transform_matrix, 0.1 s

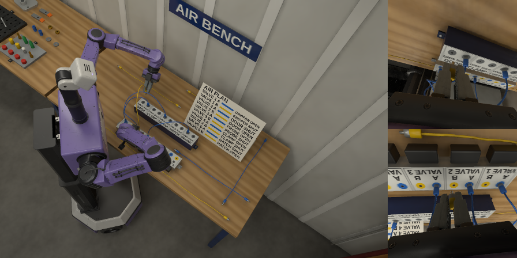R 291 59 114, 31 36 -88, -79 61 -3, 13. L 384 322 147, -37 -43 -82, 78 -62 -2, 13. Base. Camera 244 -744 1657, 20 44 -87, 97 -24 11
right matrix: -0.525 -0.793 0.308 0.291 -0.706 0.609 0.362 0.059 -0.475 -0.028 -0.880 0.114; gripper: 0.013
left matrix: 0.505 0.781 -0.367 0.384 0.652 -0.624 -0.431 0.322 -0.566 -0.022 -0.824 0.147; gripper: 0.013
base: 0.000 0.000 0.000

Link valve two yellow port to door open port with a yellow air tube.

right matrix: -0.521 -0.781 0.345 0.302 -0.653 0.625 0.428 0.078 -0.550 -0.002 -0.835 0.088; gripper: 0.000
left matrix: 0.507 0.779 -0.368 0.367 0.633 -0.627 -0.455 0.307 -0.585 -0.002 -0.811 0.117; gripper: 0.000
